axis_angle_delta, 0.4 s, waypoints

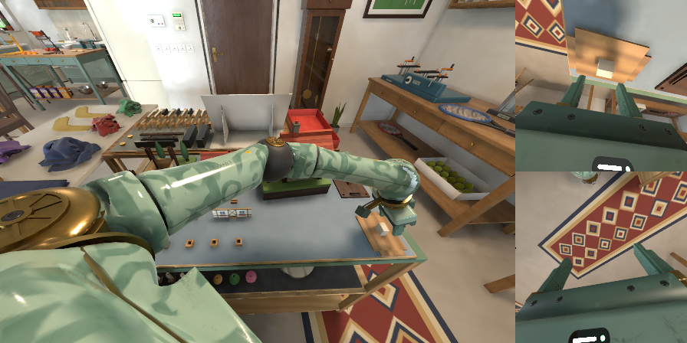R 230 -490 244, 1 -1 -100, 95 33 0, 110. L 611 -77 78, 27 -32 -91, 75 66 -1, 55. Base. Head 39 42. Camera 139 52 539, 58 47 -67, 63 -77 0

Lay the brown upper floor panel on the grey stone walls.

right position: 0.0 0.0 0.0
left position: 0.1 0.0 -0.2; rotation: -0.08 -1.00 0.00 0.7
base: 0.0 0.0 0.0
